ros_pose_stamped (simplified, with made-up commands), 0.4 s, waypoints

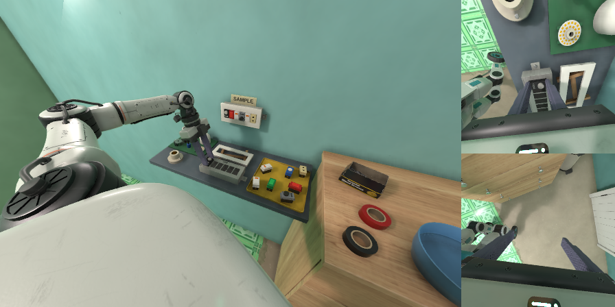R 307 -523 1064, 0 0 -100, 0 -100 0, 128. L 351 541 909, 14 -27 -95, 88 47 0, 39. Base. Head 53 38. Camera 121 69 1343, 47 63 -61, 80 -60 0
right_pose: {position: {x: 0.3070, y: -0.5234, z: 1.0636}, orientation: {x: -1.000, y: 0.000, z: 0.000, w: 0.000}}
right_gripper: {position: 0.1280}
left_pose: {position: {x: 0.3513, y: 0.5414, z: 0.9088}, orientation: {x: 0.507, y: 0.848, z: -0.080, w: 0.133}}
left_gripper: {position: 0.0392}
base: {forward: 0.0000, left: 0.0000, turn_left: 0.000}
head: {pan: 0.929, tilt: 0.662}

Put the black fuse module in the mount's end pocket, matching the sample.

right_pose: {position: {x: 0.3073, y: -0.5230, z: 1.0638}, orientation: {x: -1.000, y: 0.000, z: 0.000, w: 0.000}}
left_pose: {position: {x: 0.3514, y: 0.5413, z: 0.8958}, orientation: {x: 0.507, y: 0.848, z: -0.080, w: 0.132}}
left_gripper: {position: 0.0292}
base: {forward: -0.0001, left: 0.0000, turn_left: 0.000}
head: {pan: 0.927, tilt: 0.663}
